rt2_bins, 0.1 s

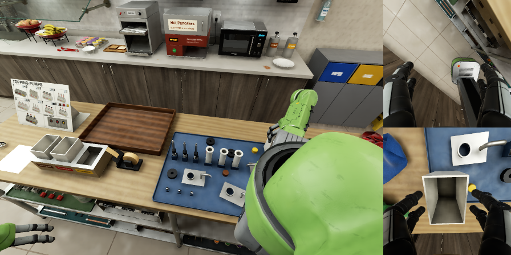R 302 -756 144, 0 1 -100, 71 71 0, 96, tips 18 -56 147, 18 56 147, -18 56 147, -18 -56 147. L 470 316 189, 0 0 -100, 0 -100 0, 126, tips 18 74 147, 18 -74 147, -18 -74 147, -18 74 147. Base. Head -35 45. Camera 100 -50 805, 58 -40 -71, -57 -82 0

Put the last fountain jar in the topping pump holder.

0 128 128 126 128 128 128 61 128 128 128 128 128 128 128 128 128 128 128 128 128 128 128 128 128 128 0 128 128 128 128 128 128 128 128 128 128 128 128 128 128 128 128 128
